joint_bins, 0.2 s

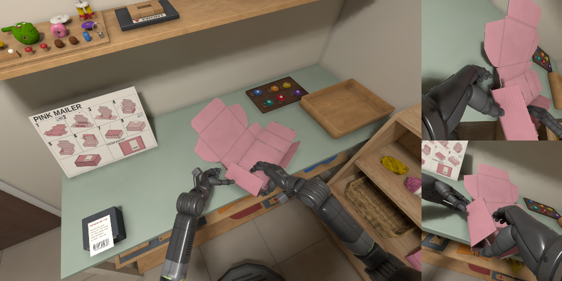R joints 7 22 -19 118 20 -60 32, 456 -113 900, 21 38 -90, 97 5 24, 83, tips 15 -2 124, 21 95 126, 4 96 125, -13 96 122, -28 96 107. L joints 22 15 -28 92 38 -52 82, 524 4 888, 10 -92 -38, -84 -28 47, 88, tips 15 4 125, 21 -97 126, 4 -101 125, -13 -102 121, -27 -96 107. Torso joints 354. Base. Camera 169 130 1640, 58 -13 -80, -28 -96 -4

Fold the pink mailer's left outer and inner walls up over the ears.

135 137 136 136 142 115 129 239 128 128 128 128 128 128 128 128 128 128 128 128 128 128 128 120 135 129 139 109 135 126 255 128 128 128 128 128 128 128 128 128 128 128 128 127 127 127 128 128 128 128
